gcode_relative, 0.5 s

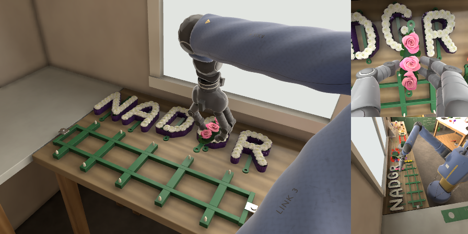R 806 -300 118, 18 -10 -98, -44 -90 1, 45, tips 0 -33 176, 15 35 178, -15 33 178. Base. Camera 59 -315 683, 80 14 -58, 19 -98 2

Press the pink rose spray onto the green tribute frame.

G91 G1 X-5.6 Y118.9 Z0.3 A0.0 B-0.1 C2.7 S30.3
